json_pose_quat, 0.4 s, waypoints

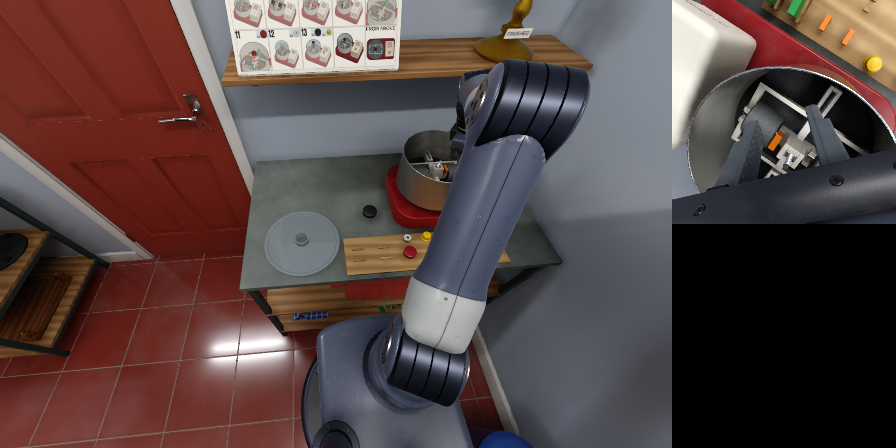R 548 -289 262, 0 -28 -96, -72 67 -20, 42. Base. Camera 13 145 773, 57 -6 -82, -11 -99 0
{"arm": {"position": [0.548, -0.289, 0.262], "rotation": [0.057, 0.386, -0.911, 0.131], "gripper": 0.042}, "base": [0.000, 0.000, 0.000]}

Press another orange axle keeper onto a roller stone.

{"arm": {"position": [0.490, -0.291, 0.266], "rotation": [0.003, 0.105, -0.994, 0.043]}}
